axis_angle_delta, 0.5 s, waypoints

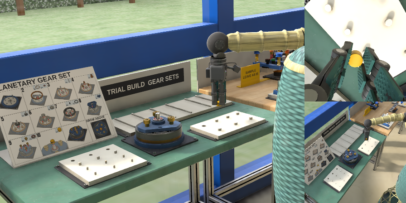R 629 -441 104, 0 -1 -100, -33 94 -1, 21. Camera -224 1076 615, 59 -75 -28, -79 -61 -6

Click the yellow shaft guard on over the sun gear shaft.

position: 6.8 18.4 4.3; rotation: 0.02 0.00 1.00 26.2; gripper: 1.1
